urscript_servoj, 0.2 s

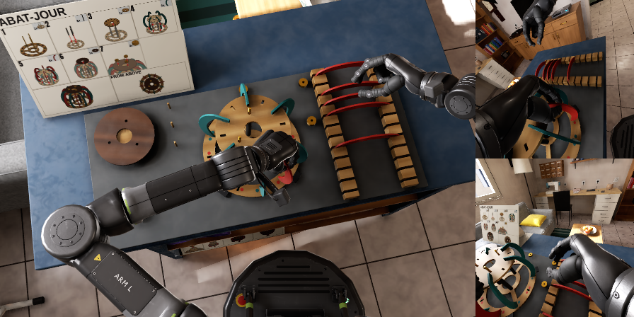R joints 84 46 -88 91 102 -29 34, 562 -78 239, -10 69 -71, 97 24 10, 17, tips 15 31 124, 23 63 126, 7 62 125, -10 40 66, -22 39 60. L joints 79 55 -87 124 67 -47 36, 400 88 168, -6 -19 -98, -75 66 -8, 0, tips 16 -38 124, 24 -52 125, 7 -53 125, -10 -43 56, -22 -42 51. Torso joints 324. Base. Camera 138 190 1165, 27 1 -96, 0 -100 -1
servoj([1.4710, 0.8102, -1.5408, 1.5908, 1.7864, -0.5055, 0.5898]) # right
rq_move(211) # right
set_thumb([0.015, 0.031, 0.124]) # right
set_index([0.023, 0.063, 0.126]) # right
set_middle([0.007, 0.062, 0.125]) # right
set_ring([-0.010, 0.040, 0.066]) # right
set_little([-0.022, 0.039, 0.060]) # right
servoj([1.3765, 0.9629, -1.5186, 2.1627, 1.1638, -0.8163, 0.6285]) # left
rq_move(255) # left
set_thumb([0.016, -0.038, 0.124]) # left
set_index([0.024, -0.052, 0.125]) # left
set_middle([0.007, -0.053, 0.125]) # left
set_ring([-0.010, -0.043, 0.056]) # left
set_little([-0.022, -0.042, 0.051]) # left
set_torso([0.324])
set_base([0.000, 0.000, 0.0000])

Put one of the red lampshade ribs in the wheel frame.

rq_move(210) # right
set_thumb([0.015, 0.030, 0.124]) # right
set_index([0.023, 0.063, 0.125]) # right
set_middle([0.007, 0.063, 0.125]) # right
set_little([-0.021, 0.039, 0.060]) # right
servoj([1.3696, 0.9622, -1.5210, 2.1607, 1.1557, -0.8115, 0.6291]) # left
set_thumb([0.019, -0.054, 0.118]) # left
set_index([0.022, -0.043, 0.121]) # left
set_middle([0.006, -0.047, 0.122]) # left
set_ring([-0.010, -0.044, 0.056]) # left
set_base([0.000, 0.000, -0.0004])
